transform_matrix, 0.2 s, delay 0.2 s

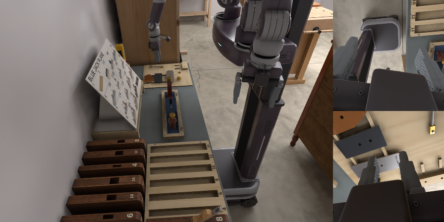R 435 -353 113, -7 2 -100, -16 -99 -1, 34. L 132 443 323, 0 -1 -100, 96 -28 1, 94. Base. Camera 400 971 716, 0 -79 -62, -100 4 -5
right matrix: 0.985 -0.161 -0.069 0.435 -0.160 -0.987 0.021 -0.353 -0.072 -0.010 -0.997 0.113; gripper: 0.034
left matrix: 0.277 0.961 0.003 0.132 0.961 -0.277 -0.012 0.443 -0.011 0.006 -1.000 0.323; gripper: 0.094
base: 0.000 0.000 0.000

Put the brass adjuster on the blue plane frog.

right matrix: 0.990 -0.103 -0.100 0.448 -0.102 -0.995 0.013 -0.428 -0.101 -0.002 -0.995 0.063
left matrix: 0.277 0.961 0.002 0.132 0.961 -0.277 -0.011 0.443 -0.010 0.005 -1.000 0.323
